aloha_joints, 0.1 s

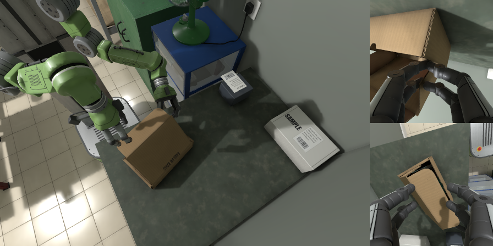R joints -36 13 64 42 50 -140 -78, 527 104 242, 18 5 -98, -96 24 -16, 55, tips 19 -36 147, 18 35 146, -18 36 147, -18 -36 147. L joints 36 -23 24 94 77 -68 -126, 527 297 100, 88 -26 -41, 19 96 -20, 0, tips 18 -2 142, 18 -10 146, -18 -19 148, -18 -7 135. Torso joints 752. Base. Camera 821 137 799, -33 26 -91, 57 82 2
[0.627, -0.407, 0.419, 1.638, 1.339, -1.195, -2.202, 0.00, 0.018, -0.002, 0.142, 0.018, -0.010, 0.146, -0.018, -0.019, 0.148, -0.018, -0.007, 0.135, -0.624, 0.230, 1.119, 0.730, 0.876, -2.445, -1.364, 0.44, 0.019, -0.036, 0.147, 0.018, 0.035, 0.146, -0.018, 0.036, 0.147, -0.018, -0.036, 0.147, 0.752, 0.000, 0.000, 0.000]

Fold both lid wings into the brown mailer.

[0.629, -0.404, 0.414, 1.633, 1.342, -1.195, -2.211, 0.00, 0.019, -0.027, 0.122, 0.018, 0.037, 0.109, -0.018, -0.004, 0.142, -0.018, -0.014, 0.129, -0.679, 0.475, 0.920, 0.586, 0.868, -2.420, -1.532, 0.44, 0.019, -0.036, 0.147, 0.018, 0.036, 0.146, -0.018, 0.036, 0.147, -0.018, -0.035, 0.147, 0.752, 0.000, 0.000, 0.000]
